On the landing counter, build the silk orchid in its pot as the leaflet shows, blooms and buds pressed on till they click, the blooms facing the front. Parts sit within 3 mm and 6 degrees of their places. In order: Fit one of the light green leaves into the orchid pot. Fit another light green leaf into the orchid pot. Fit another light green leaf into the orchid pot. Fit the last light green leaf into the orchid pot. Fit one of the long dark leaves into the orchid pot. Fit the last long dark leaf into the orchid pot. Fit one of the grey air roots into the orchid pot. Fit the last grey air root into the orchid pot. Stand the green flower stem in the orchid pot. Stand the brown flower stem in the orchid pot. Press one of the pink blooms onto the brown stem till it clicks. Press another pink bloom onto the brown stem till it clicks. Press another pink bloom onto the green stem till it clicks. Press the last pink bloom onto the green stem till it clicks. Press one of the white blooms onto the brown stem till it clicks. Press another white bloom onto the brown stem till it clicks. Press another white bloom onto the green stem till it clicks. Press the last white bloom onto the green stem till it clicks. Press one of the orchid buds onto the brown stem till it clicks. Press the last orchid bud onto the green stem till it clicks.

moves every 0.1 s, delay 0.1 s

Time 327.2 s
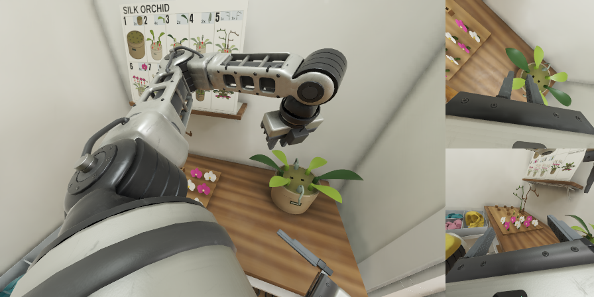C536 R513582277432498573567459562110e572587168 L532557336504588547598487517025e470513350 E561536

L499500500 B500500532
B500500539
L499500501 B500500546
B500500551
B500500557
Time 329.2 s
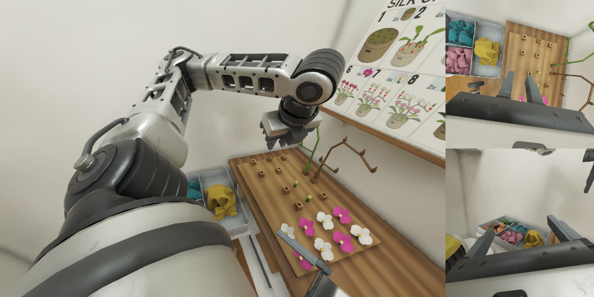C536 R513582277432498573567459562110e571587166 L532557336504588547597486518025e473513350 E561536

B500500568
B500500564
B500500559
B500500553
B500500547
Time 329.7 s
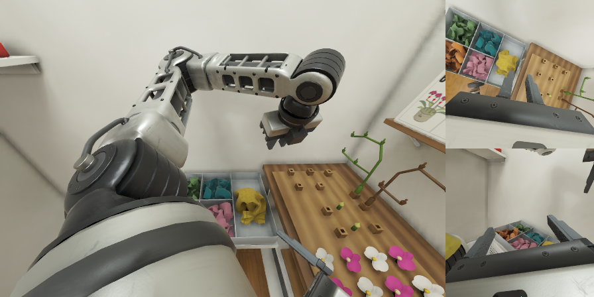C536 R513582277432498573567459562110e572587168 L532557336504588547597486518025e470513350 E561536

B500500540
R501500500 B500500534
L501500499 B500500527
B500500520
B500500512
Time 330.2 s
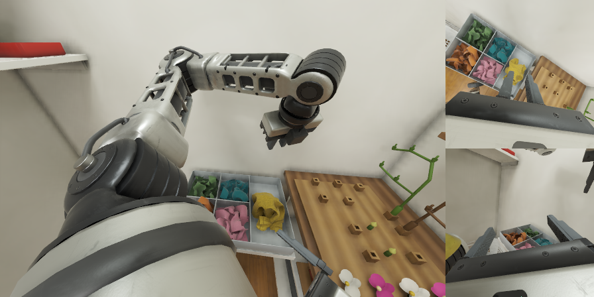C536 R513582277432498573567459562110e572587168 L532557336504588547597486518025e470513350 E561536

L501500500500501500500 B499500505
B493500501
B481500501
B467500501
B455500501
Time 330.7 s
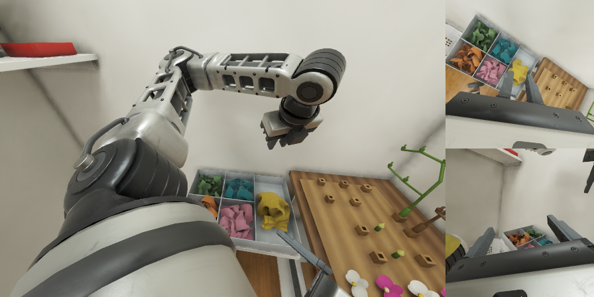C536 R513582277432498573567459562110e572586168 L532557336504588547598487517025e469513350 E561536

B446500502
B441500502
B440500502
B444500502
B451500501
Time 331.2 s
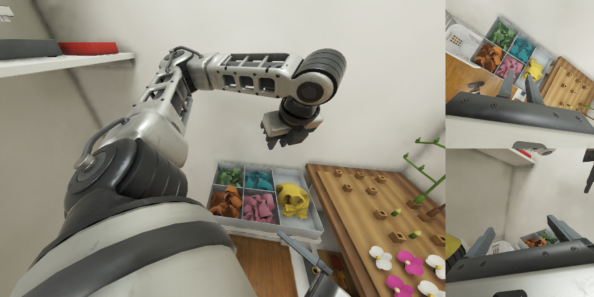C536 R513582277432498573567458562110e575587170 L532557336504588547598486517025e473513352 E561536

B461500501
B474500501
B489500500
B499500496
B502500487
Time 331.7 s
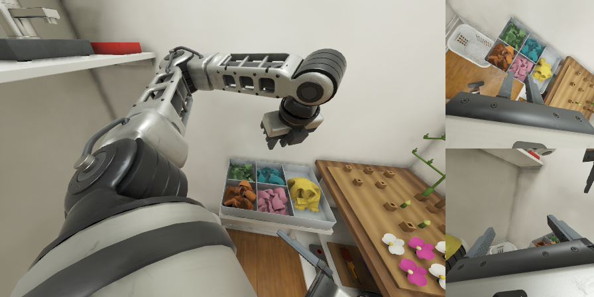C535 R513582277432498573567458562110e573587168 L532557336504588547598486517025e470513350 E561536

B501500476
B499500465
R500500499 L501500499 B499500455
B499500447
R501500500 B500500439
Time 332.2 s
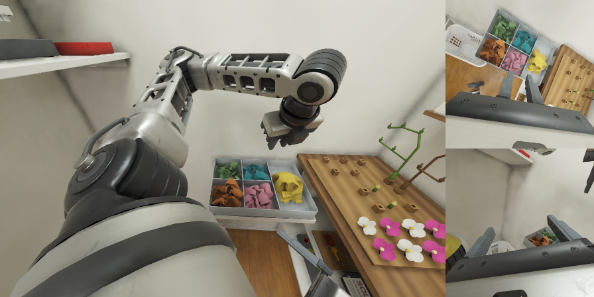C536 R513582277432498573567459562110e572587168 L533557336504588547598486517025e470513350 E561536

B500500433
B500500428
B500500424
B500500422
B500500421
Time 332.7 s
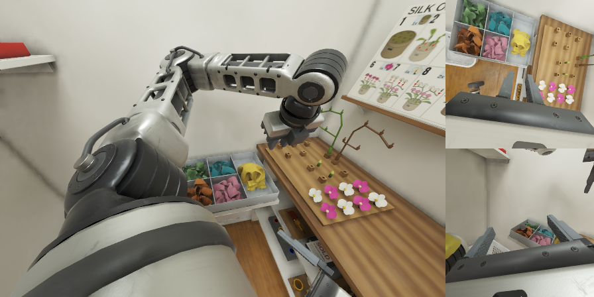C536 R513582277432498573567459562110e572587168 L533557336504588547598486517025e470513350 E561536

B500500423
B500500425
B500499430
B500499435
B500500442
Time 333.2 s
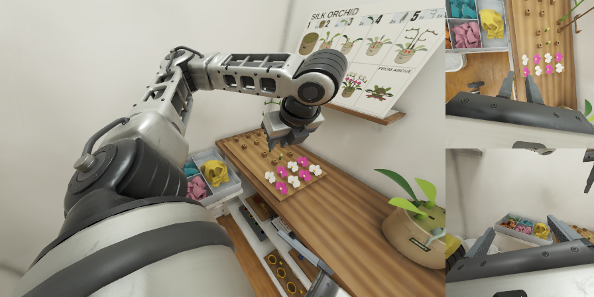C536 R513582277432498573567459562110e572587168 L533557336504588547598487517025e470513350 E561536

B500501450
B500500460
B500500470
B500500480
L499500500 B500500491
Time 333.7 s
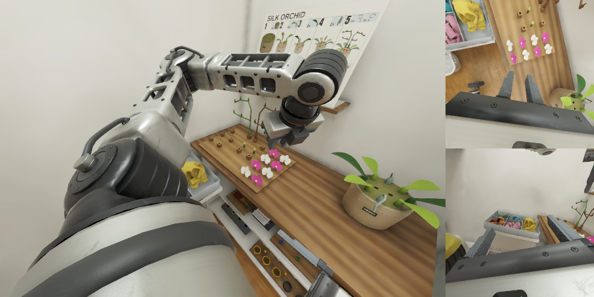C536 R513582277432498573567459562110e573587169 L532557336504588547598486517025e469513350 E561536

L498500501
R499500500
hold
hold
hold
B507500500
